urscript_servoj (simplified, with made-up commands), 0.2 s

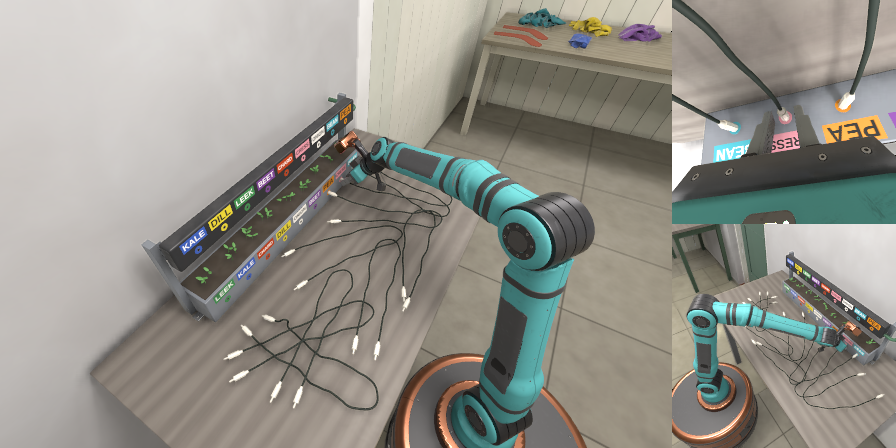R joints 17 9 102 36 37 -56, 842 -167 50, 64 17 -75, -26 96 0, 28. Camera 128 497 833, 53 -45 -72, -66 -75 -2
servoj([0.3054, 0.1615, 1.7866, 0.6320, 0.6470, -0.9793])
rq_move(189)

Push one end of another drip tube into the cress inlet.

servoj([0.3081, 0.1597, 1.7848, 0.6328, 0.6555, -0.9823])
rq_move(184)
